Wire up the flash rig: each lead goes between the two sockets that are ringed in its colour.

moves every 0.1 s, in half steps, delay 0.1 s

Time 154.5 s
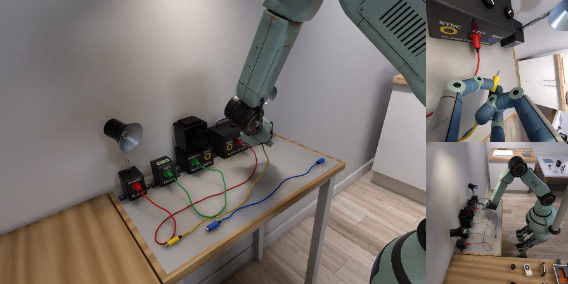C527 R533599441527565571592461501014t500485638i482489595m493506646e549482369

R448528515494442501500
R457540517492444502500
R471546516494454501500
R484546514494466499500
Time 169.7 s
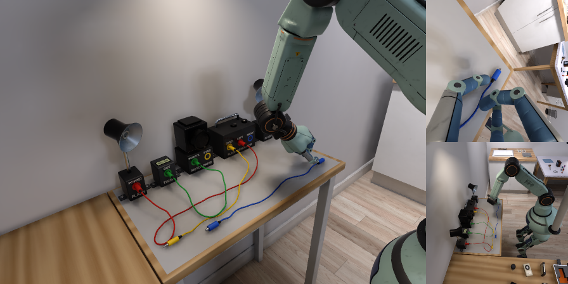C527 R576611436566568533569464437030t500477647i481489610m479512646e556490383

Rt500486500i500501493
Rt500489498i500500492
Rt500507496i501500493
Rt500516495i501500493
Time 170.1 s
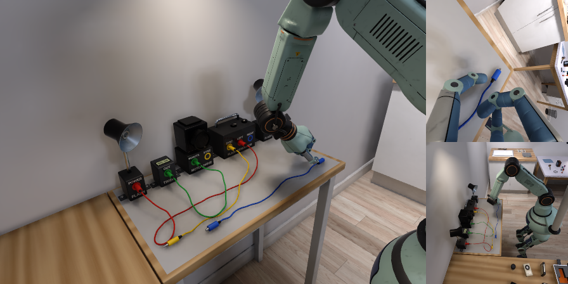C527 R576611436566568533569464437036t500468645i481489601m479512646e556490383

Rt500514495
Rt500505498
hold
hold
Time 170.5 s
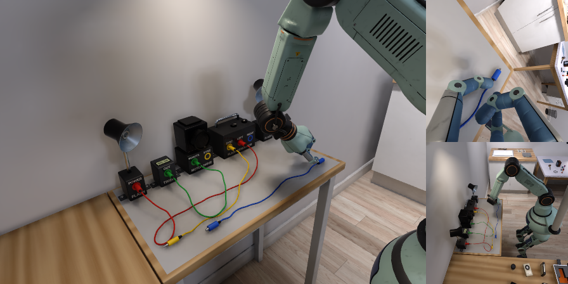C527 R576611436566568533569464437025t500484640i482490595m479512646e556490383

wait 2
R521504510
R541510518498502500500
R545524519
R534538515500502500500
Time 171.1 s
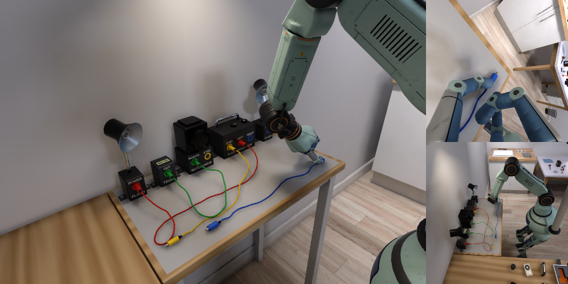C527 R583613439566568532568463437025t500484640i482490595m479512646e559491387

R519540510
R505532505
R500518500
Rm496499502
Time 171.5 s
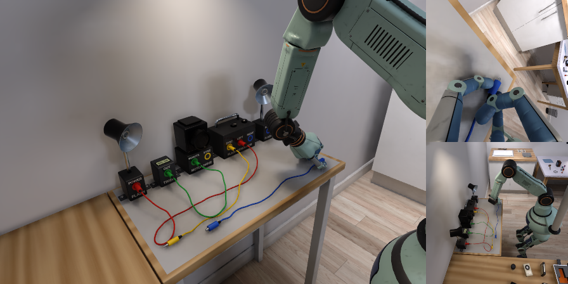C527 R585620440566568531568463436023t500484640i482490595m483514645e558496391

Rm491497503
Rm486495504
Rm503487501
Rm508488498
hold
Rt500502498m504492498
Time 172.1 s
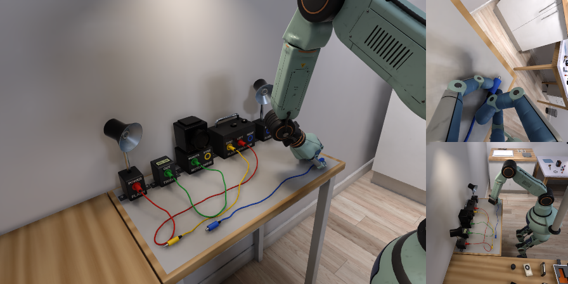C527 R585620440566568531568463436018t500483641i482490595m489508645e558497391

Rt500503496m504492499
Rm504491499
Rt500503496m505490498
Rt500505495
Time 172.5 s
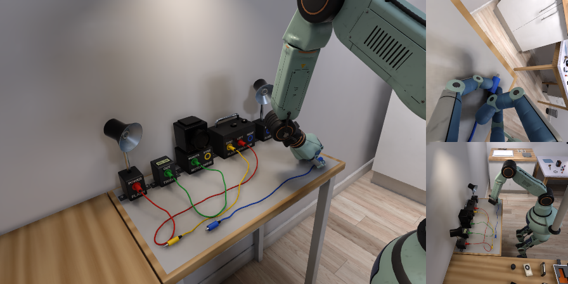C527 R585620440566568531568463436016t500483639i482490595m491507646e558497391

Rt500507494m504490497
Rt500511493m504490497
hold
hold
